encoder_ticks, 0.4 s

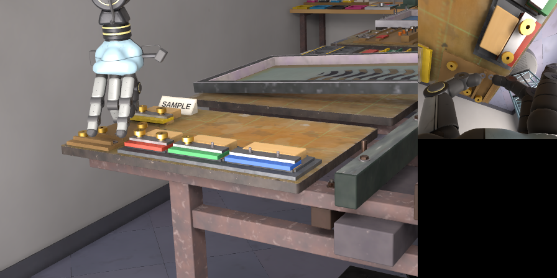R joints -62 26 -42 138 45 27 98, 446 187 59, 2 3 -100, -43 -90 -3, 20, tips 0 -24 158, 30 121 160, 0 19 159, -30 125 157. Torso joints 589. Base. Camera 295 -1281 431, 21 94 -28, 97 -24 -6
1340,2349,1573,3623,2558,2352,3161,20,0,-24,158,30,121,160,0,19,159,-30,125,157,589,0,0,2048

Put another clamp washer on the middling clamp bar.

1339,2369,1606,3629,2609,2329,3143,20,0,-23,158,30,126,156,0,20,160,-30,124,158,588,0,0,2048
